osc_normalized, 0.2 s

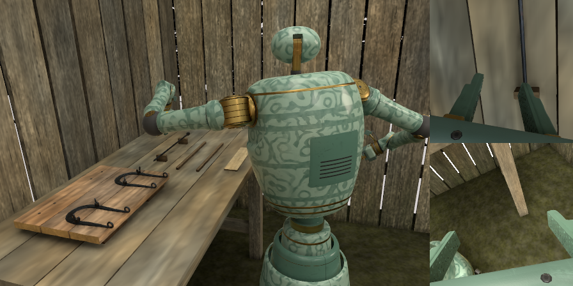R 338 -475 727, 57 62 -54, 68 -73 -13, 110. L 621 388 939, 33 8 -94, -81 -48 -33, 45. Base. Camera -999 704 1448, 89 -31 -34, -35 -94 -5

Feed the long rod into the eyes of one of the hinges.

[0.000, 0.000, 0.000, 0.000, 0.000, 0.000, -1.00, 0.204, -0.192, -0.068, -0.042, -0.096, 0.132, 0.19, 0.000, 0.000, 0.000]
